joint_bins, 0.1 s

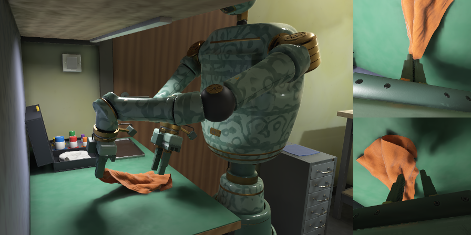R joints 47 9 -73 105 70 -127 120, 392 21 71, 31 2 -95, -5 100 1, 34. L joints 70 4 -73 55 91 -85 69, 570 -16 77, 10 -25 -96, 7 97 -24, 2. Torso joints 361. Base. Camera 764 761 404, -50 -85 -19, -86 50 3

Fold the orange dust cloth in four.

128 127 128 127 127 129 127 79 128 128 128 128 128 128 128 0 128 128 128 128
